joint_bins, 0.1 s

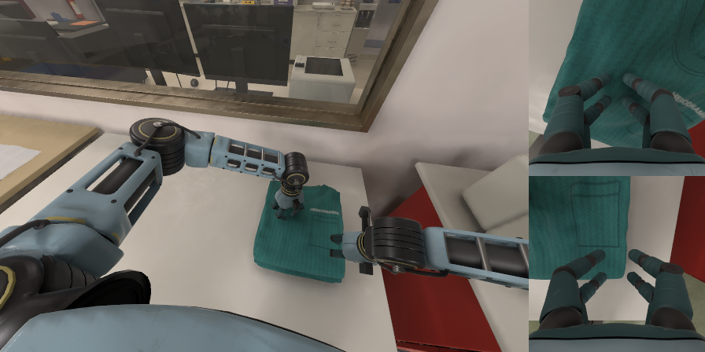R joints 93 58 -113 144 -121 76 -3, 335 -159 156, 24 1 -97, 6 -100 0, 29, tips 19 -22 131, 19 23 131, -19 23 131, -19 -23 131. L joints 85 18 -106 93 -96 72 24, 439 23 105, 0 0 -100, 61 -79 0, 15, tips 19 16 132, 19 -15 132, -19 -16 132, -19 15 132. Torso joints 713. Base. Head 15 50. Camera 128 19 659, 62 17 -77, 26 -97 0

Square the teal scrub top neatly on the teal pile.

128 128 128 128 128 128 128 67 128 128 128 128 128 128 128 128 128 128 128 128 131 128 128 132 127 130 126 30 128 129 128 128 127 128 128 127 128 128 129 128 128 128 128 128 128 128
